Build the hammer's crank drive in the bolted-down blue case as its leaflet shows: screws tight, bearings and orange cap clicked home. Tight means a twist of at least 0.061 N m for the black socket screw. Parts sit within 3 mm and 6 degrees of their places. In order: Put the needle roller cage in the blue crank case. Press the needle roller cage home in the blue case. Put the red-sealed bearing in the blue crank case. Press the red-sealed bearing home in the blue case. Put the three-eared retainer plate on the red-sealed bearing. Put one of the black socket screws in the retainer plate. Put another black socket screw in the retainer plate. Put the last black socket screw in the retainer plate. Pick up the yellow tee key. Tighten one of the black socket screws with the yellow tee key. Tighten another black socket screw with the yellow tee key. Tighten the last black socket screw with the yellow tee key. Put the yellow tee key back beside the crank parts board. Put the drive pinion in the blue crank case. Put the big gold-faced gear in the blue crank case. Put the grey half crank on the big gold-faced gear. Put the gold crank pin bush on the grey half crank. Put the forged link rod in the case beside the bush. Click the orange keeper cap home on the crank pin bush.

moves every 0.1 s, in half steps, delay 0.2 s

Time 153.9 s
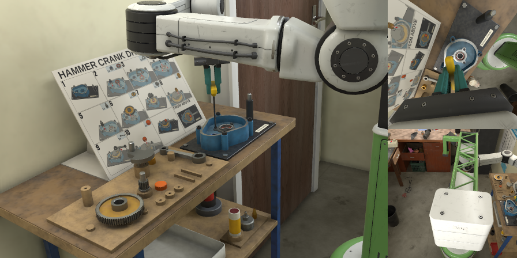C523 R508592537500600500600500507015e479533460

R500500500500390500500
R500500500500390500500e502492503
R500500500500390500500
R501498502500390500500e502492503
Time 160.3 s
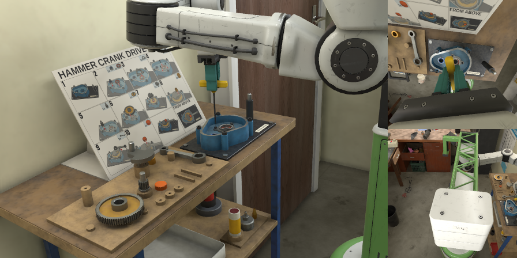C523 R508590537500600500533500595015e480530460

R510490493500394500500e501480494
R510492493500392500500e501480494
R510492493500390500500e502486499
R513494493500390500500e502486499
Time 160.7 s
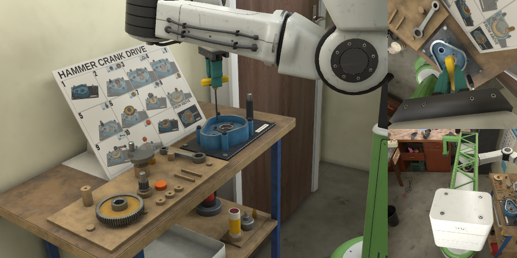C523 R509587536500600500453500588015e480526460

R511498492500392500500e501484494
R511498492500392500500e502482496
R511496492499390498500e503482498
R511498492499390498500e503480498
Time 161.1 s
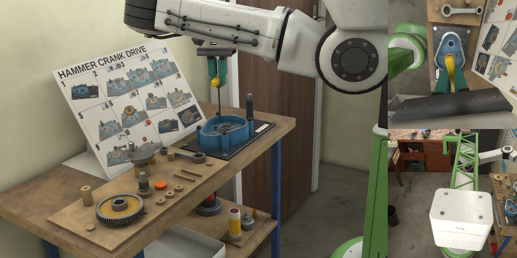C523 R512587535500600500404500526015e480523459

R511500492500390500500e503482498
R511498492500392500500e504478495
R513500491500392500500
R511500492500390500500
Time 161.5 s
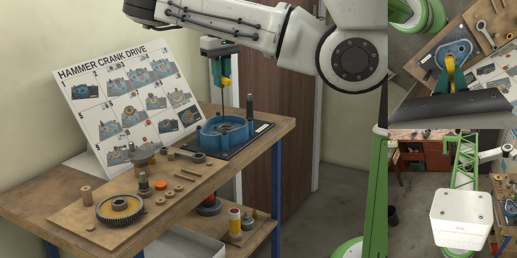C523 R514586533500600500415500448015e481519458

R511502492500390500500e506478498
R511502492500390500500e509472499
R511504492500390500500e509474499
R510508493500392500500e500498500
